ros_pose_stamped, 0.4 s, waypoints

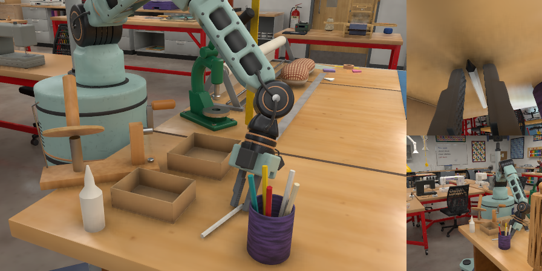R 205 -644 -3, -40 -24 -88, 51 -86 0, 18. Camera -94 -1212 415, 34 87 -37, 93 -36 1
pose: {position: {x: 0.2045, y: -0.6443, z: -0.0027}, orientation: {x: 0.936, y: 0.255, z: -0.232, w: 0.063}}
gripper: {position: 0.0177}

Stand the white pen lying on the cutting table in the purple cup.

pose: {position: {x: 0.2035, y: -0.6450, z: -0.0051}, orientation: {x: 0.936, y: 0.256, z: -0.232, w: 0.063}}
gripper: {position: 0.0087}
